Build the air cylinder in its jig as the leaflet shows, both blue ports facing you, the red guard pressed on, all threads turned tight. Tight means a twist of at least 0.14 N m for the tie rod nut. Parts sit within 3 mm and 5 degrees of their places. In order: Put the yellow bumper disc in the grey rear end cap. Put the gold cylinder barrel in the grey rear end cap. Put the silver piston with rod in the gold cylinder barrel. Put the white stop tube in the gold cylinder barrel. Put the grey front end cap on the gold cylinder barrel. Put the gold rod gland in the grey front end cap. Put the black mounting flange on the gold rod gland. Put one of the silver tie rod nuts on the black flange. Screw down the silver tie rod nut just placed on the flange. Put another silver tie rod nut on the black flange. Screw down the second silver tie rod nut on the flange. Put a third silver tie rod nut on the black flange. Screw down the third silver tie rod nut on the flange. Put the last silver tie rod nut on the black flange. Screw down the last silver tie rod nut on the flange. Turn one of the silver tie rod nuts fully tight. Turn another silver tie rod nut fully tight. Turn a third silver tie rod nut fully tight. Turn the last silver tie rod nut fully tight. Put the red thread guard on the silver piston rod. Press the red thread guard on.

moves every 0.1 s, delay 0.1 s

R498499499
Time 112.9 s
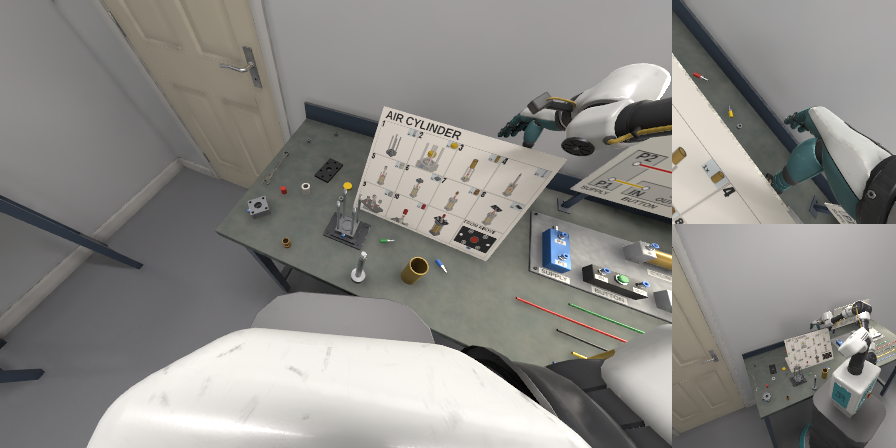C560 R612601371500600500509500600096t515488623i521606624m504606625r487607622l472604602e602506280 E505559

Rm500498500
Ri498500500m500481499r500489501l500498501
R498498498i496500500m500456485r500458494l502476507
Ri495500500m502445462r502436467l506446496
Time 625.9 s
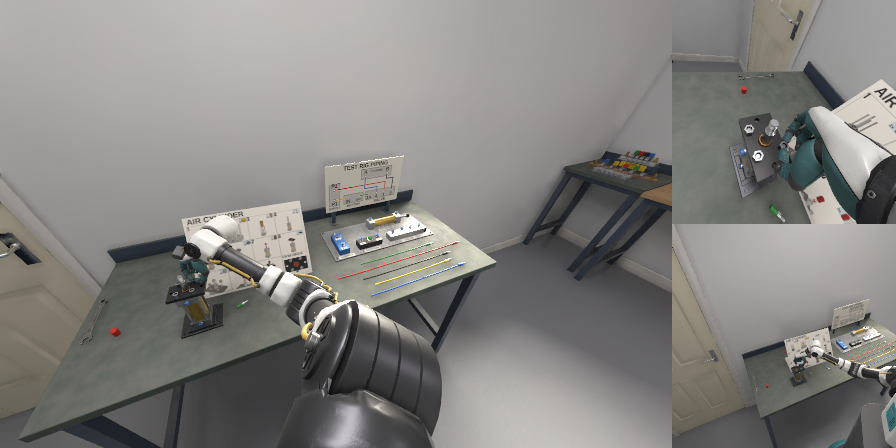C535 R391633371489596476409500541003t517535606i518561609m507545563r489543556l478542551e485610334 E426535

Rt500497500
Rt500498500i500501500m500499505r500499502l500500502
Ri500499500m500499506r500498506l501498505
Ri500499499m500500506r500499504l501496505
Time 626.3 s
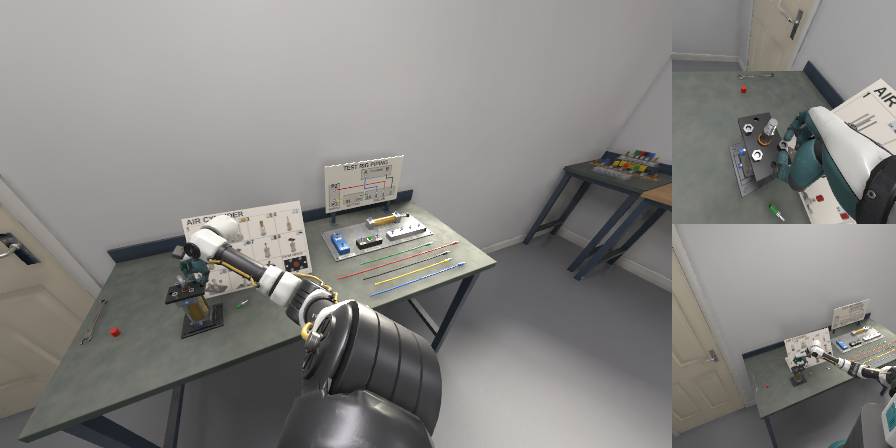C535 R391633372489596476409500542008t517531606i518565609m507544564r490543556l478542551e485610334 E426535

R500498498t501500500i500499499m500500506r500499503l501498505
Rm500500505r501498504l500500503
Rl500500503
R501497499t500499500
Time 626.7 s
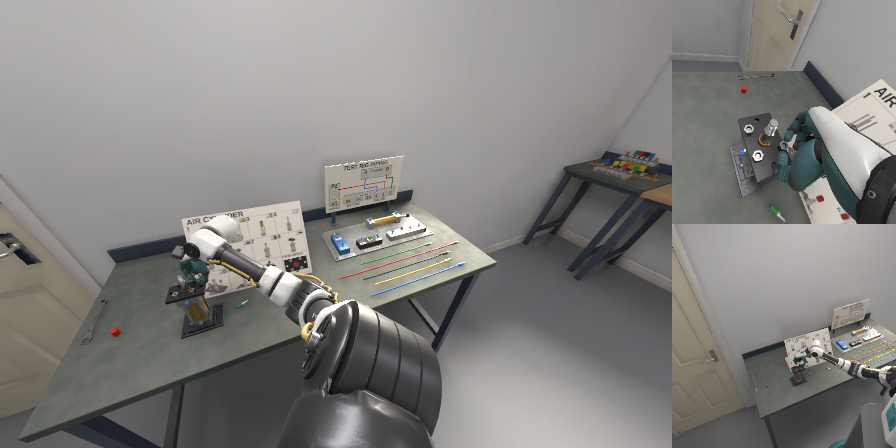C535 R391633371489596476409500542008t517531606i518564608m507544572r490540562l478539557e484610334 E426535

R501492499m499500501r500500502
R501485499
R501473498501498500500r499501501
R501465498502496500500
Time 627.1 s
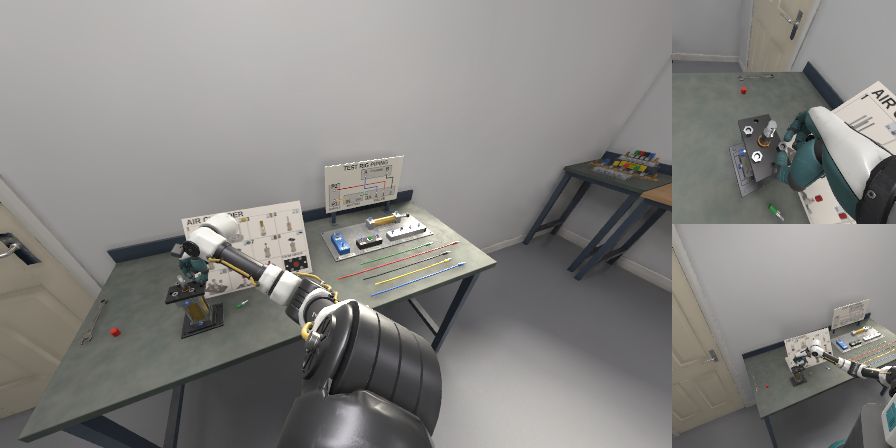C535 R391630371489596476409500541008t517530606i518564608m506544574r490539565l478539559e484608336 E426535

R503468498503490500500
R505477498503485500500
R507485498504482499500
R507488497504482499500
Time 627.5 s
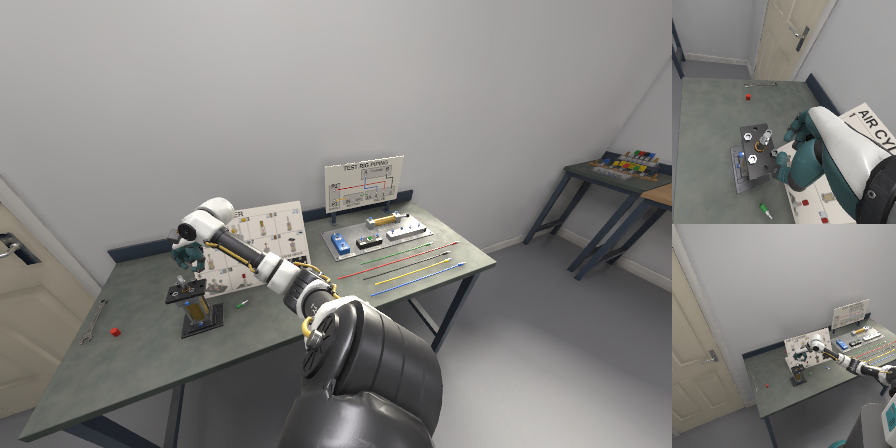C535 R392619371493597479404499527008t517530606i518564608m506544574r490540566l478539559e483603340 E426535

R506489495505481500500
R506489493505481500500
R506490492505482500500
R507491492505482500500
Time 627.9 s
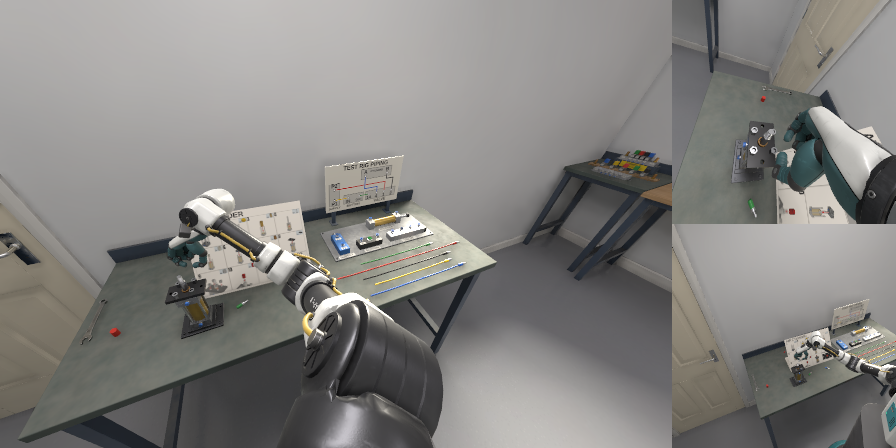C535 R394615370498599484400498502008t517530606i518564608m506544574r490540566l478539559e482600341 E426535

R507492491505482500500
R507492490505482501500
R507492488505482501500
R507493487505482501500
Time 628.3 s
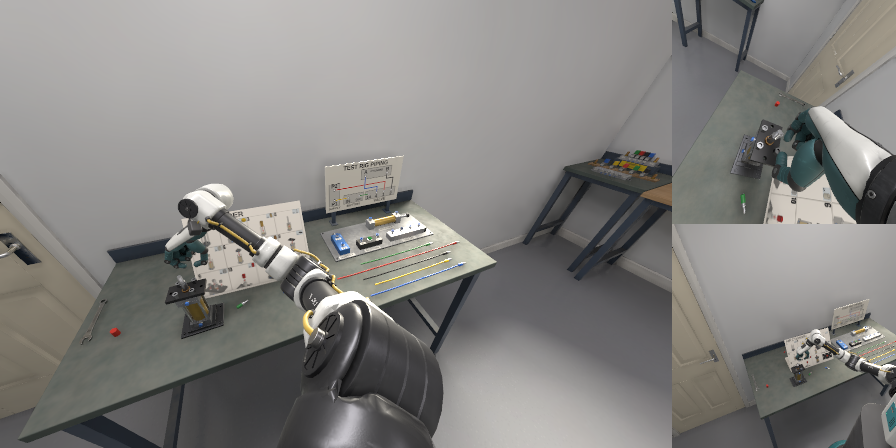C535 R397613367501600490402498480008t517530606i518564608m506544574r490540566l478539559e482599342 E426535

R506494486506482501500
R506494486506482502500
R506495485505483502500
R507496486504485502500
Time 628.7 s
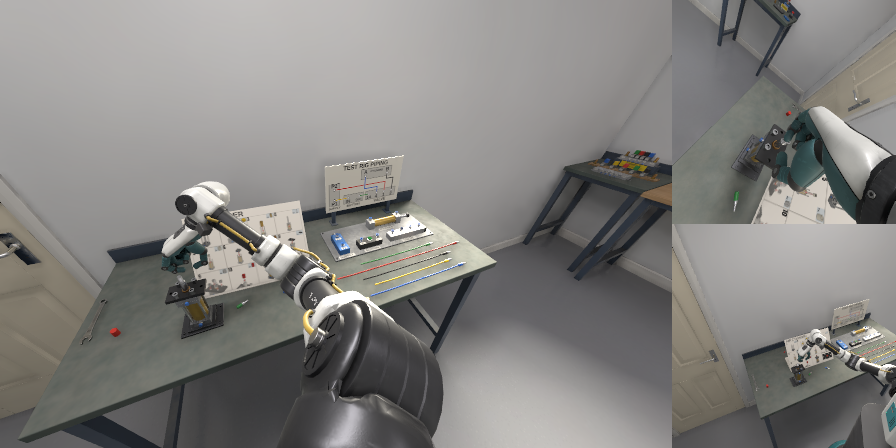C535 R399611363500600498410499456008t517530606i518564608m506544574r490540566l478539559e482598343 E426535

R505497489503488501500
R504497492502492501500
R502498495
R501499497501499500500
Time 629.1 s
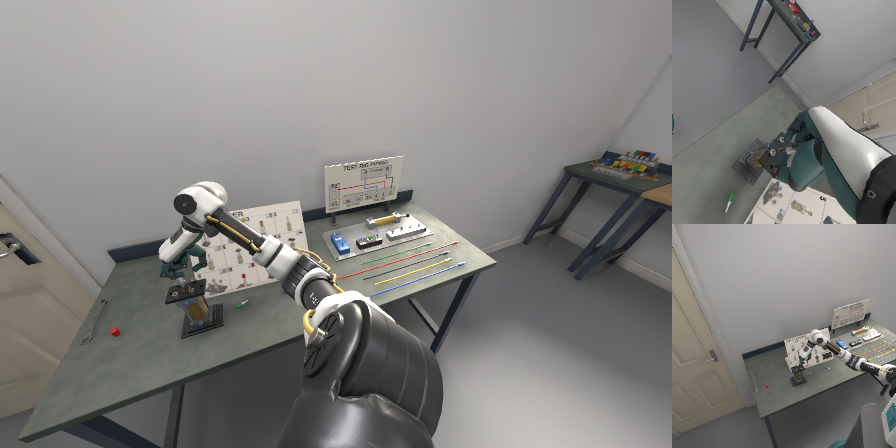C535 R401611359498600503419500441008t517530606i518564608m506544574r490540566l478539559e483598343 E426535

hold
hold
hold
hold
hold
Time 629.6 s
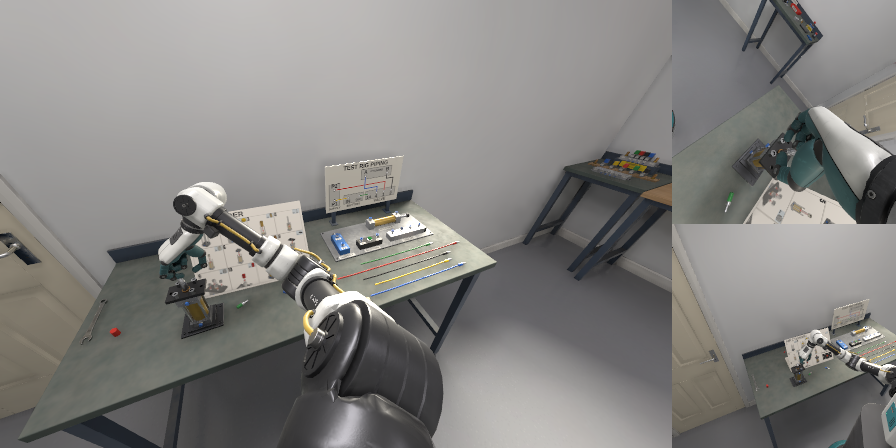C535 R401611359498600504420500441008t517530606i518564608m506544574r490540566l478539559e482599343 E426535

B505497501
B515491502
B525485504
B533480506
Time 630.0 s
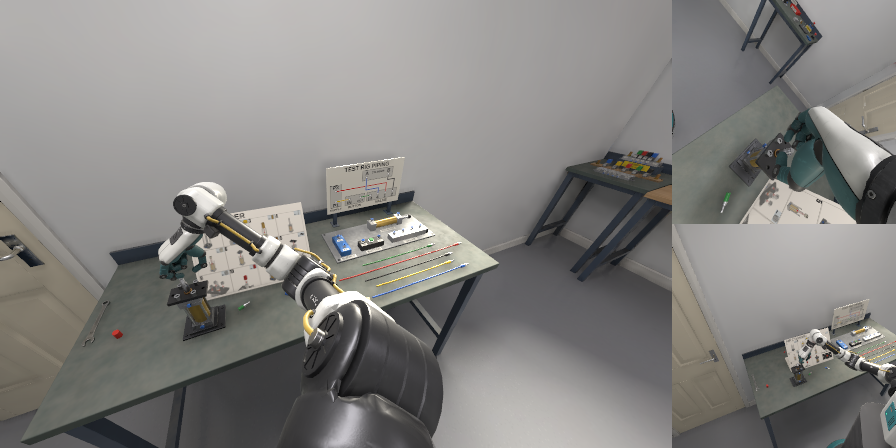C534 R400610360497600504420500441008t517530606i518564608m506544574r490540566l478539559e480599345 E425535

B537477507
B541476507
B540477506
R502496496 B536478506
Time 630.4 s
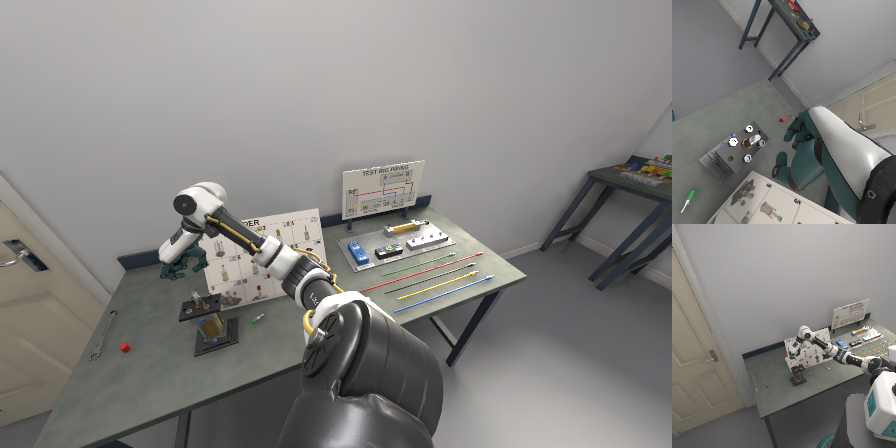C535 R401611359498600503420500441008t517530606i518564608m506544574r490540566l478539559e485599340 E426535

B529482505
B521487504
B511494502
hold
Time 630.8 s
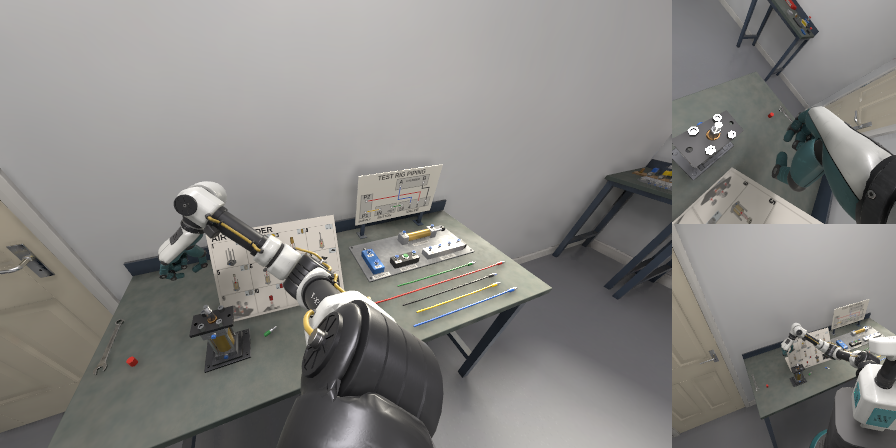C535 R402611358498600503420500441008t517530606i518564608m506544574r490540566l478539559e485598341 E426535

hold
hold
hold
hold
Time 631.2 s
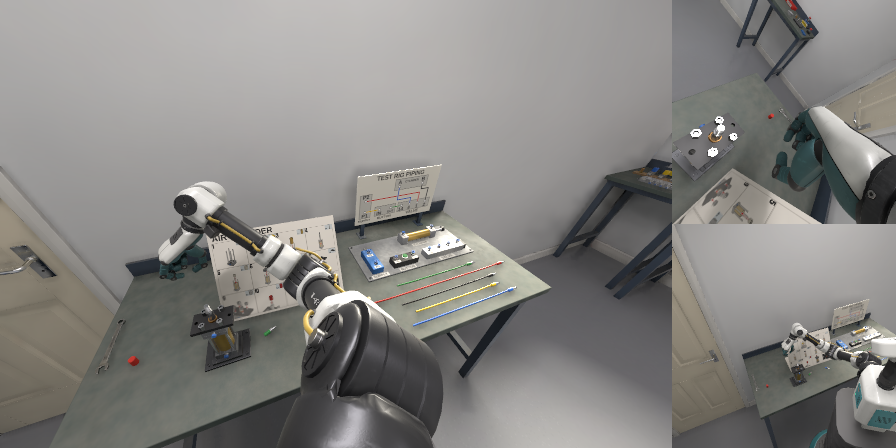C535 R401610359498600504420500441008t517530606i518564608m506544574r490540566l478539559e482599344 E426535

hold
hold
hold
hold
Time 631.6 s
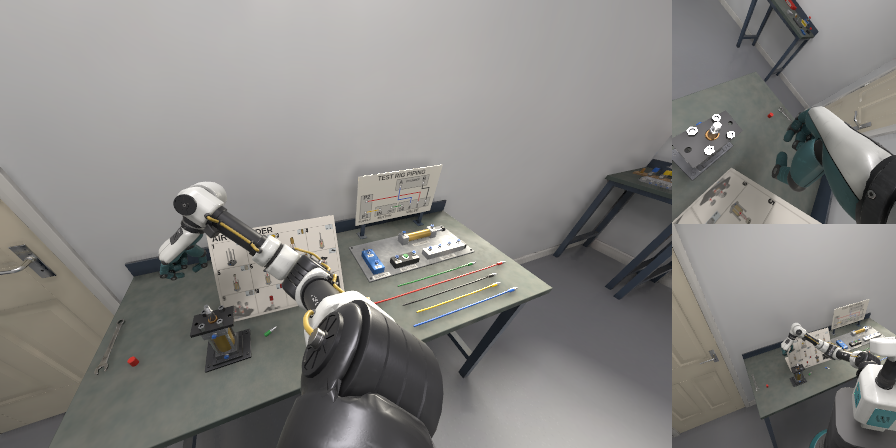C535 R401611359498600503420500441008t517530606i518564608m506544574r490540566l478539559e483599342 E426535

hold
hold
R501500497501498500500
R502501495501495501500
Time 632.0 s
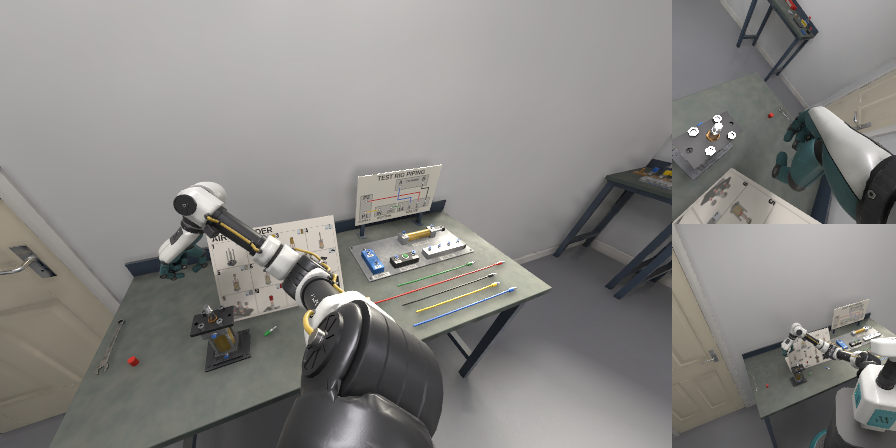C535 R401611359498600504420501440008t517530606i518564608m506544574r490540566l478539559e482599343 E426535

R505504491502489502500
R507505489503485503500
R508507487503482503500
R509508486503481504500
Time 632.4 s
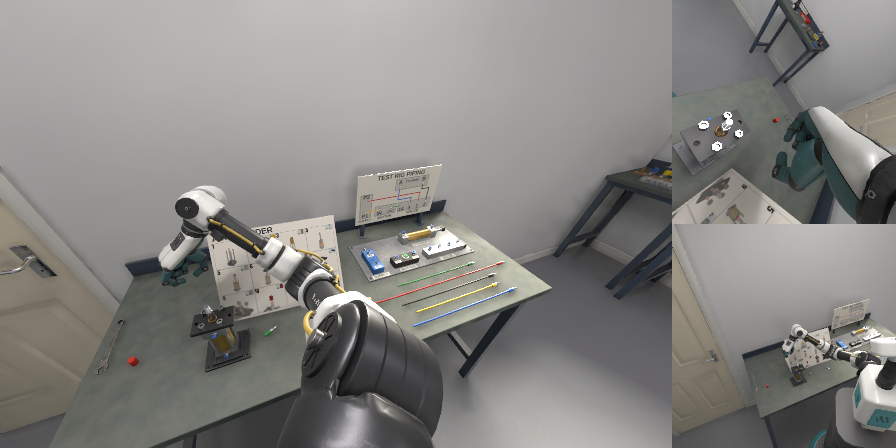C535 R403613355493600506432500426008t517530606i518564608m506544574r490540566l478539559e485600343 E426535

R509509486503481504500
R509508487503480504500
R508509487502480504500
R508508486502481504500
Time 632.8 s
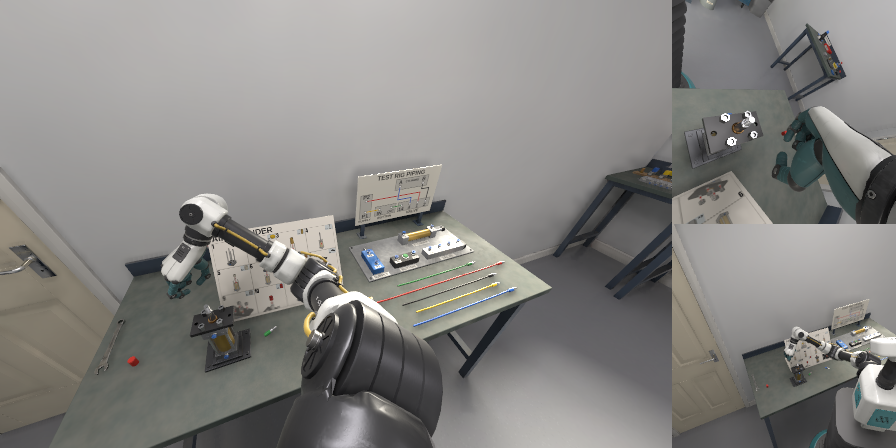C535 R406617351487599508452500412008t517530606i518564608m506544574r490540566l478539559e487601343 E426535

R508509486502481504500
R509509486501481505500
R508508487501481505500
R508507489501483504500
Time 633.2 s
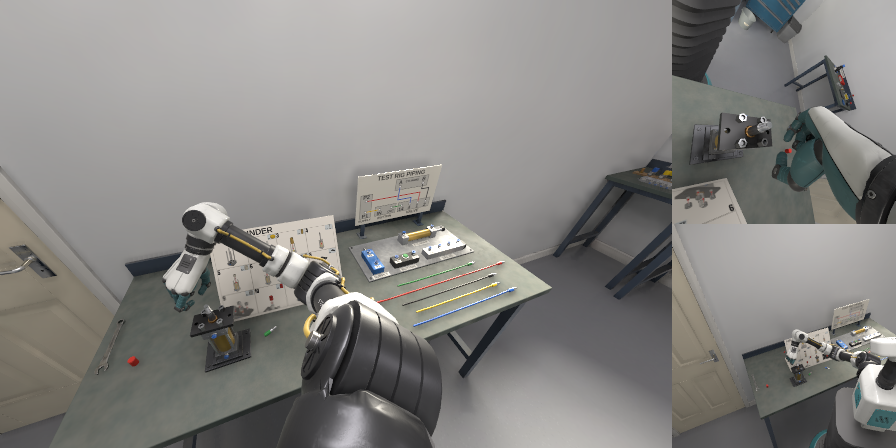C535 R408621346478598505476500403008t517530606i518564608m506544574r490540566l478539559e489602342 E426535

R506505491500487503500
R504503493500491502500
hold
hold
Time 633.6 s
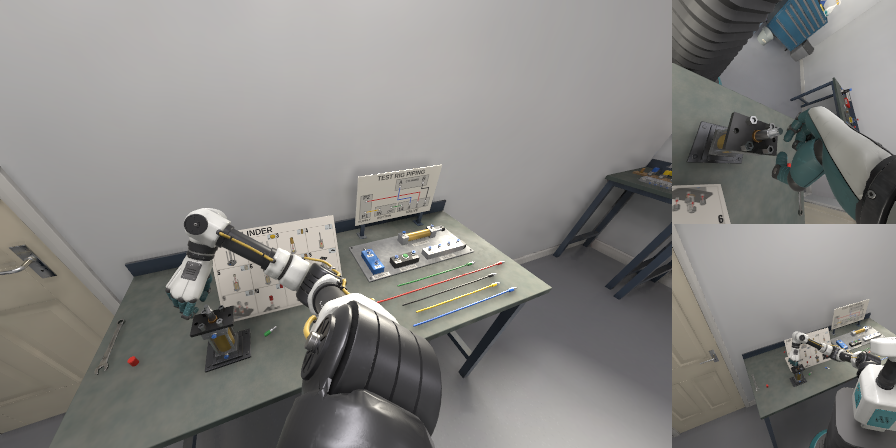C535 R410623343474596502493500400008t517530606i518564608m506544574r490540566l478539559e490603341 E426535

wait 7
R500499499
hold
hold
hold
R500504499
R499510499500499500500
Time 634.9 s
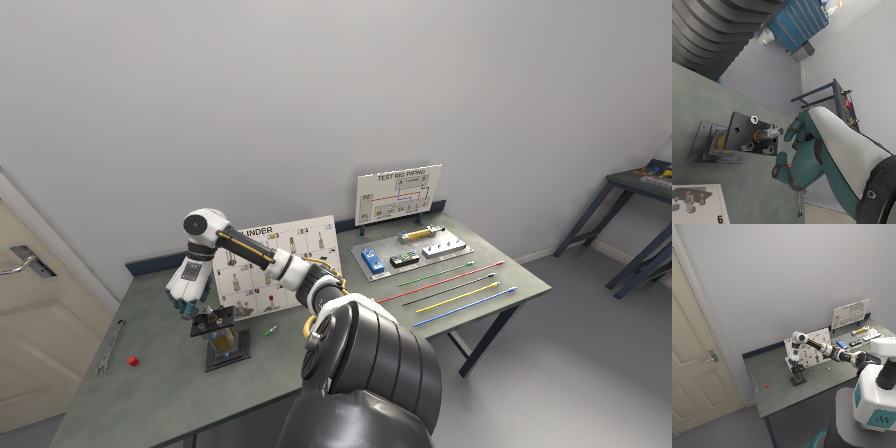C535 R410624343474597502493500400008t517530606i518564608m506544574r490540566l478539559e490604341 E426535

R499515499
R500516499
R500515499
R500511499
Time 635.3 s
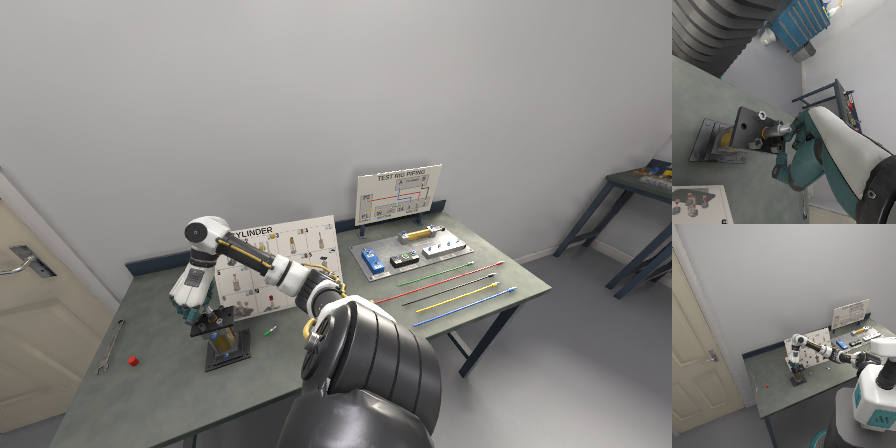C535 R410630343474597501494500400008t517530606i518564608m506544574r490540566l478539559e489606339 E426535

R500506499
hold
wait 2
Rt500505500i501495500
hold
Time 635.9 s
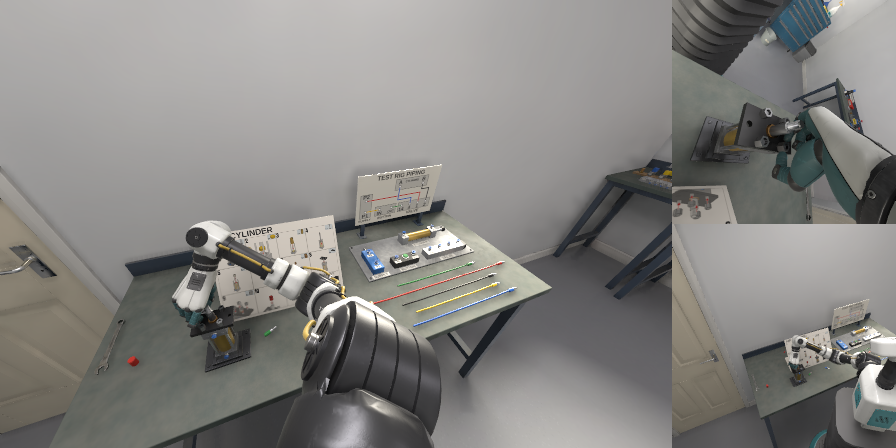C535 R410633343474597502494500400008t517530606i518564608m506544574r490540566l478539559e490607338 E426535

Ri500495500
Rt500498500i500495500
R501498498t501503497i501495497l501500500
Rt502516491i503485490m500500498r500501498l501500498
